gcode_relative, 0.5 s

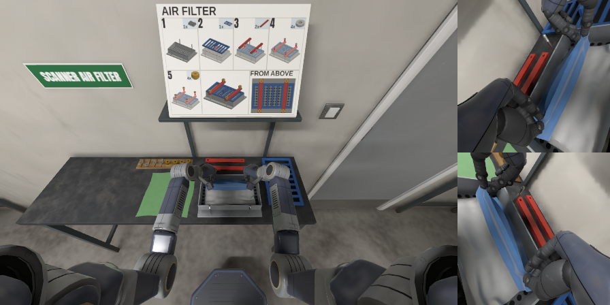R 532 -100 88, 0 0 -100, 82 58 0, 0, tips 17 34 123, 21 48 125, 4 45 124, -13 47 122, -28 49 109. L 532 90 88, 0 0 -100, -82 57 0, 0, tips 16 -34 124, 21 -48 125, 4 -45 124, -13 -47 121, -28 -49 110. Base. Head 0 49. Camera 112 0 789, 66 0 -75, 0 -100 0

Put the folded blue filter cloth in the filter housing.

T1 G91 G1 X-22.1 Y-0.4 Z-20.8
T2 G91 G1 X-22.3 Y-0.6 Z-20.6 A0.0 B0.0 C0.0 S0.5
